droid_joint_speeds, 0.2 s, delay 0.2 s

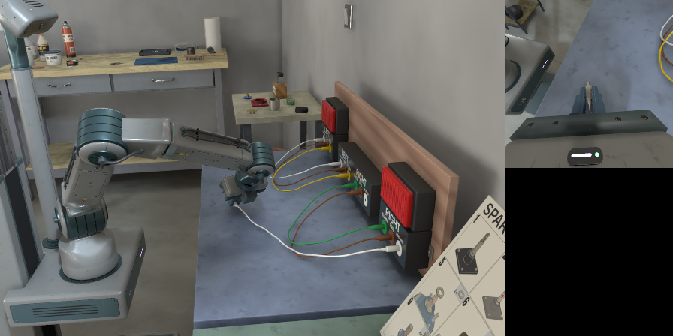R joints 64 42 73 105 0 74 -106, 462 24 29, -28 61 -74, 91 41 0, 11. Torso joints 280. Base. Camera 457 -1149 589, 5 93 -37, 100 -6 -4

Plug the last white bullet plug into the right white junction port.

[0.11, -0.16, -0.06, -0.10, 0.23, -0.26, 0.35, 1.00, 0.000, 0.000, 0.000, 0.00]
